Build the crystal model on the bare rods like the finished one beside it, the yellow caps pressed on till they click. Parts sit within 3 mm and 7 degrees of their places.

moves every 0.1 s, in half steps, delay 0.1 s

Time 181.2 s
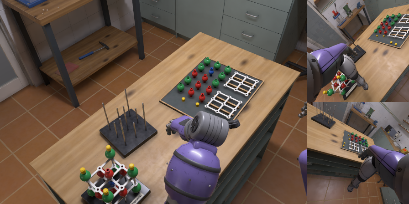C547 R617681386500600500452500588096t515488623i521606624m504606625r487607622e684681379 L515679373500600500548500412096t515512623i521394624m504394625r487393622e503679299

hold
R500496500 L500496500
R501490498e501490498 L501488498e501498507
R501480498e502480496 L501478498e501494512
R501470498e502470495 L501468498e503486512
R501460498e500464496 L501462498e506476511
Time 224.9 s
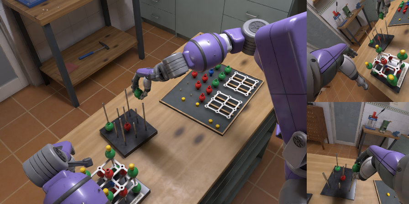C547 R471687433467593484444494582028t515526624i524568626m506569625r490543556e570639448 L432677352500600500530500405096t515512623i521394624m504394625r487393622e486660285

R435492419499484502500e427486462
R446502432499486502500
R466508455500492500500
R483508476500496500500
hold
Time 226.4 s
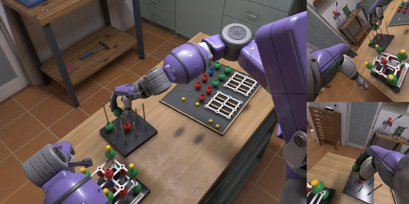C547 R458688415467592480431491572028t515526624i524568626m506569625r490543556e558639442 L432677352500600500530500405096t515512623i521394624m504394625r487393622e486660285

R502510501501498503500
R500518500
R501524498
R500530500
R500544500
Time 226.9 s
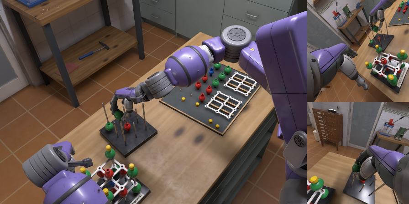C547 R458693414466592481430489571027t515526624i524568626m506569625r490543556e558642443 L432677352500600500530500405096t515512623i521394624m504394625r487393622e486660285

R500560500e492522498
R500570500e490526497
R500574500e492534498
R501576498e492540498
R500574500e491538496
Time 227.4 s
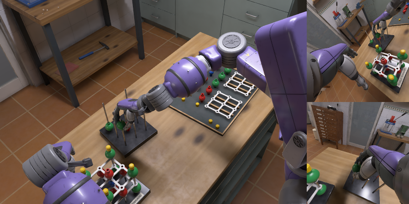C547 R458710414466592480430489571027t515526624i524568626m506569625r490543556e555650442 L432677352500600500530500405096t515512623i521394624m504394625r487393622e486660285

R500572500e490538493
R500564500e492534494
R501550498
R501536498
R501514498
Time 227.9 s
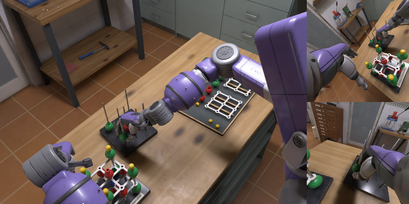C547 R458726414466592481430489571027t515526624i524568626m506569625r490543556e553658441 L432677352500600500530500405096t515512623i521394624m504394625r487393622e486660285

Rt501511498i499493498m499493498
hold
hold
R500500500t501505499i500496499m500496499
Rt500500499i500500501m501500500
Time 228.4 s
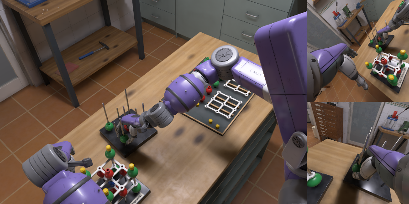C547 R458727414466592481430489571027t515526624i524568625m505569625r490543556e553659441 L432677352500600500530500405096t515512623i521394624m504394625r487393622e486660285

Rt500499500i500501500m501501500
Rt500499500i500502500m500502500
Rt500498500i500502500m500502500
Rt500497500i500503500m500503500
Rt500494500i500506500m500505500r500498504
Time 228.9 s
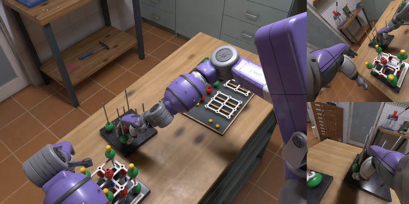C547 R458727414466592481430489571033t515524624i524571626m506572626r490543556e553659441 L432677352500600500530500405096t515512623i521394624m504394625r487393622e486660285

Rm500503499r500499505
Rr500499505
Rr500499505
Ri500500499r500499505
Rr500499504
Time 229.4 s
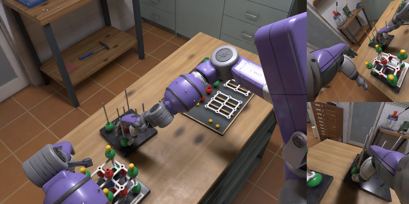C547 R458727414466592481430489571043t515518624i524577626m506576625r490541563e553659441 L432677352500600500530500405096t515512623i521394624m504394625r487393622e486660285

hold
hold
R500484500t500498500i500501500m500502500
R500462500
R500432500e508460506
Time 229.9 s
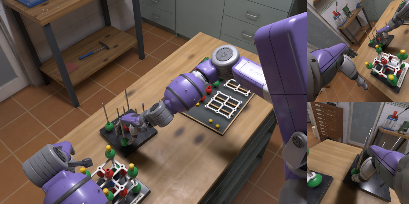C547 R458724414466592481430489571045t514517624i524577625m506577625r490540566e554657441 L432677352500600500530500405096t515512623i521394624m504394625r487393622e486660285

R500412500e510448507
R500398500e511442505
R504398502
R513394511500502500500
R528408525498504499500
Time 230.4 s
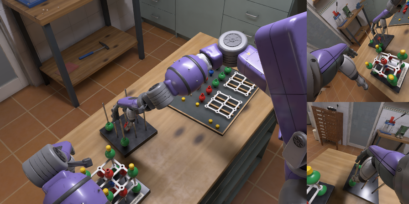C547 R459698415466592481431489571046t514516624i524577625m506578625r490540566e558644443 L432677352500600500530500405096t515512623i521394624m504394625r487393622e486660285

R551444542498508499500e555472524
R570476561501514498500
R579500565501514498500
R580508568498514499500
R578514564498514499500
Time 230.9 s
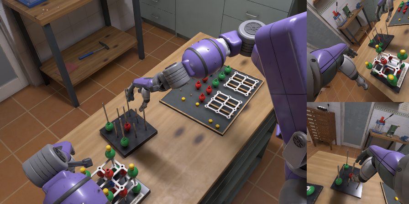C547 R477691430464592484439490579046t514516624i524577625m506578625r490540566e577642451 L432677352500600500530500405096t515512623i521394624m504394625r487393622e486660285

R573520560499514497500
R570524558501514498500e573516514
R569526556500512500500e572516508
R569528556498512499500
R569528556498512499500
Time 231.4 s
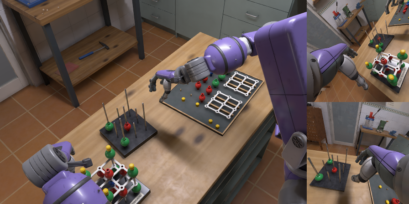C547 R496697446463592488449491585046t514516624i524577625m506578625r490540566e598648455 L432677352500600500530500405096t515512623i521394624m504394625r487393622e486661285

R565528554499512497500
R566528557501512498500
R566528557500512500500
R567528555498514499500
R567528555498514499500
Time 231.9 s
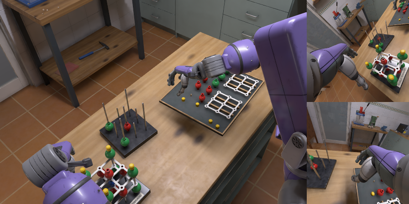C547 R514704461462592491459492591046t514516624i524577625m506578625r490540566e617654452 L432677352500600500530500405096t515512623i521394624m504394625r487393622e486661285

R567528555501512498500
R569528556501512498500
R569528556498512499500
R568528557498514499500
R566528557500514500500
